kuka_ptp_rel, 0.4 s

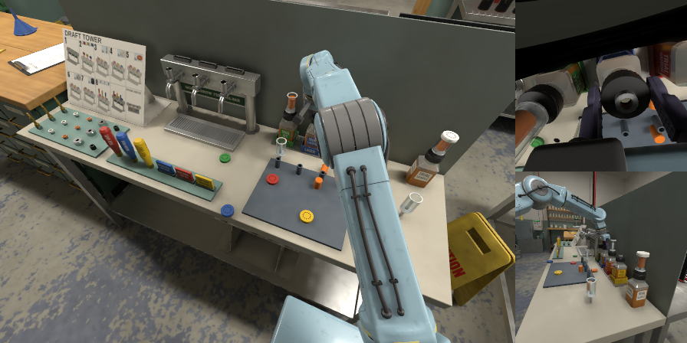R joints -38 55 -22 55 -7 67 5, 698 324 963, 29 -1 -96, -1 -100 0, 46. Torso joints 489. Base. Camera 10 216 1472, 59 26 -77, 41 -91 0

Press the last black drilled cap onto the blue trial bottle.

PTP_REL {A1 0.07, A2 1.40, A3 0.48, A4 1.28, A5 1.07, A6 -3.14, A7 1.11}
GRIP(32.9)
